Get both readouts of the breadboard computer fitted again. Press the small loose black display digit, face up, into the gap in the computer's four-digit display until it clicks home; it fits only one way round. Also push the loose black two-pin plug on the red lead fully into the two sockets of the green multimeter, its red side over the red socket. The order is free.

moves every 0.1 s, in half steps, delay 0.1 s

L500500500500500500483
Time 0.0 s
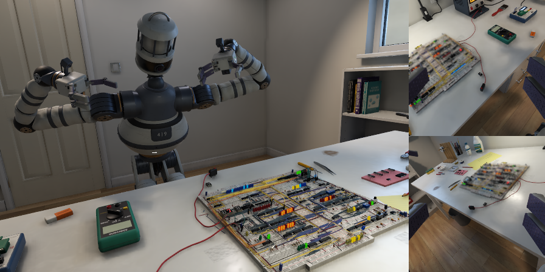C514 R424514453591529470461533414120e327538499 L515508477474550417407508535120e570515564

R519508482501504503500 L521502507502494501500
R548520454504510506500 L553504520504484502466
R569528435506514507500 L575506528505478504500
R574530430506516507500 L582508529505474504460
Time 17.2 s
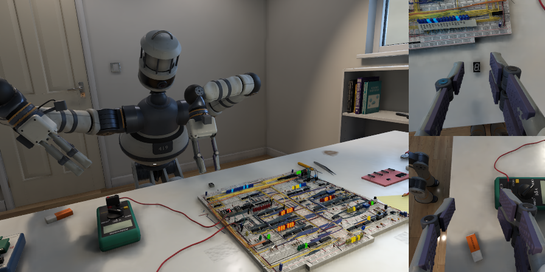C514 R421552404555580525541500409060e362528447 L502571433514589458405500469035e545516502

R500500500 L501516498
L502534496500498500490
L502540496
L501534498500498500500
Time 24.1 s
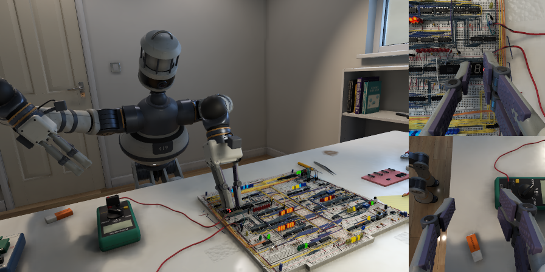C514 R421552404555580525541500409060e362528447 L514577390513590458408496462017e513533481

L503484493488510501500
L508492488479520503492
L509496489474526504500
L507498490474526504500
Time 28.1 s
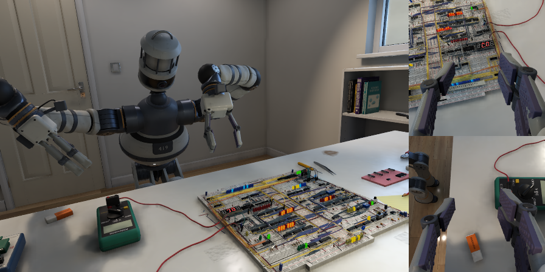C514 R421552404555580525541500409060e362528447 L514548416513577437402499479060e546511506

done
